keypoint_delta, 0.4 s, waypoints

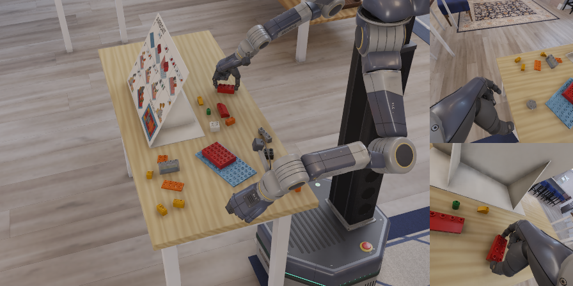R 20 1089 1577, 0 100 -1, -98 1 20, 37, tips 15 11 124, 15 84 125, 6 43 72, -10 40 63, -21 39 57. L 59 999 904, 7 82 56, 89 -31 35, 47, tips 15 -4 124, 15 -89 125, 6 -43 74, -10 -40 66, -21 -39 60. Base. Camera 1111, -1 66 75, 100 2 0

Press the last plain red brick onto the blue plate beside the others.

R501461473484501504514501497t502526496i503474496m500500495r500500495l501501497 L501500500499500499498499499t499500500i501501500m500500500r500500500l500500499 B501500500
